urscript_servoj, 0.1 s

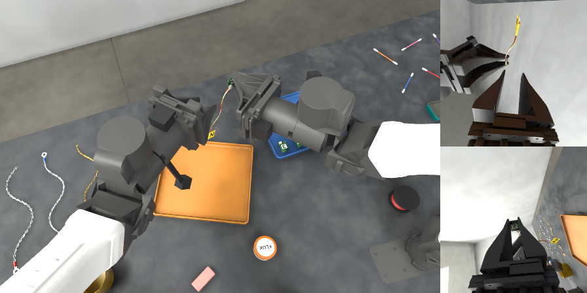R joints 43 -2 140 -39 90 -84, 424 -19 185, 72 67 -15, -18 -3 -98, 17. L joints 31 -17 148 -37 77 3, 382 55 183, 71 -70 -7, 70 71 -6, 32. Camera 68 95 656, 44 -9 -90, -24 -97 -2
servoj([0.7542, -0.0434, 2.4504, -0.6815, 1.5773, -1.4746]) # right
rq_move(197) # right
servoj([0.5496, -0.3014, 2.5834, -0.6442, 1.3411, 0.0465]) # left
rq_move(145) # left

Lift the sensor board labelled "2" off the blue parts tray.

rq_move(214) # right
servoj([0.5521, -0.2928, 2.5834, -0.6487, 1.3411, 0.0540]) # left
rq_move(186) # left
